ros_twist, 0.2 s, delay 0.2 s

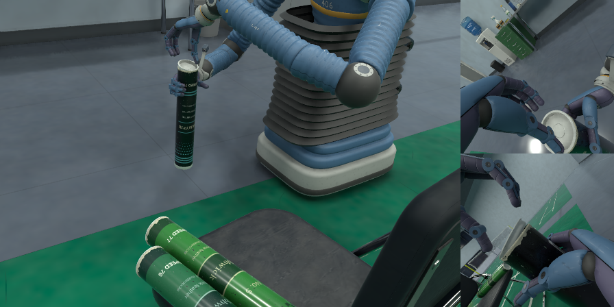R 686 -6 501, 17 98 7, 98 -17 -4, 63, tips 11 4 145, 22 84 141, 7 81 141, -9 86 137. L 702 -39 597, 5 -12 -99, -48 87 -13, 66, tips 15 0 143, 23 -81 142, 6 -81 142, -10 -82 138. Camera 1385 1251 1080, -49 -71 -50, -84 53 7

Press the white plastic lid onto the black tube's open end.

right_twist: {linear: {x: 0.000, y: 0.000, z: 0.000}, angular: {x: 0.00, y: 0.00, z: 0.00}}
right_gripper: {position: 0.048}
right_thumb: {thumb_x: 0.000, thumb_y: 0.000, thumb_z: 0.000}
right_index: {index_x: 0.000, index_y: 0.000, index_z: 0.000}
right_middle: {middle_x: 0.000, middle_y: 0.000, middle_z: 0.000}
right_ring: {ring_x: 0.000, ring_y: 0.000, ring_z: 0.000}
left_twist: {linear: {x: 0.013, y: -0.020, z: 0.003}, angular: {x: -0.01, y: 0.02, z: -0.10}}
left_gripper: {position: 0.035}
left_thumb: {thumb_x: 0.002, thumb_y: -0.023, thumb_z: 0.005}
left_index: {index_x: 0.000, index_y: 0.018, index_z: 0.000}
left_middle: {middle_x: 0.000, middle_y: 0.018, middle_z: 0.000}
left_ring: {ring_x: 0.000, ring_y: 0.018, ring_z: 0.000}
